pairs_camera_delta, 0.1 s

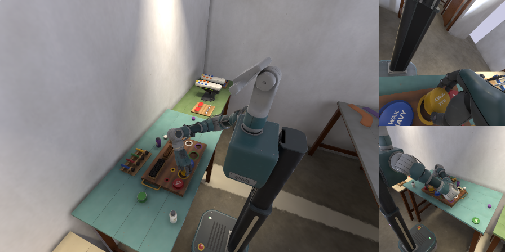R -23 252 1053, -3 76 65, 45 59 -67, 46, tips 14 16 124, 26 77 126, 5 77 125, -10 43 56, -22 42 51. Base. Camera 1754, 3 -76 -64

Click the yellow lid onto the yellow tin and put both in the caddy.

position x=-5 y=+1 z=+3 rotation rx=-0.8 ry=+0.1 rz=-0.1 grip=-15 thumb thumb_x=+3 thumb_y=+34 thumb_z=-9 index index_x=-3 index_y=-17 index_z=-3 middle middle_x=+1 middle_y=-17 middle_z=-5 ring ring_x=+0 ring_y=+0 ring_z=+0 little little_x=+0 little_y=+0 little_z=+1 | base forward=+0 left=+0 turn_left=+0.0
